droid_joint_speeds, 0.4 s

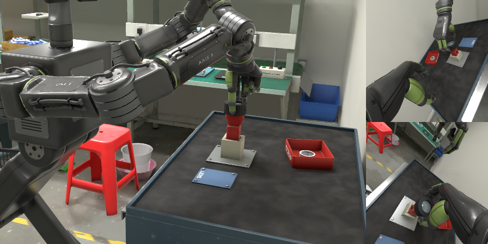R joints 98 14 -70 68 108 -83 -33, 510 32 142, 2 -2 -100, 0 100 -2, 51, tips 14 12 124, 24 78 125, 6 78 125, -10 40 65, -22 39 59. L joints 119 63 -76 107 101 -86 21, 435 244 226, 3 -2 -100, -88 47 -4, 52, tips 15 -13 124, 24 -80 125, 6 -80 125, -10 -40 66, -21 -39 59. Torso joints 376. Base. Camera 747 -983 458, -33 88 -33, 93 36 3

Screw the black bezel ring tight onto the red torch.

[0.39, 0.20, -0.52, 0.78, -0.85, 0.39, 2.51, 0.65, 0.001, 0.015, -0.002, -0.001, -0.014, -0.001, 0.000, -0.014, -0.002, 0.000, 0.000, -0.007, 0.001, 0.002, -0.007, 0.00, 0.00, 0.00, -0.01, 0.00, -0.01, -0.01, 0.45, 0.000, 0.000, 0.000, 0.000, 0.000, 0.000, 0.000, 0.000, 0.000, 0.000, 0.000, 0.000, 0.000, 0.000, 0.000, -0.004, 0.000, 0.000, 0.000]
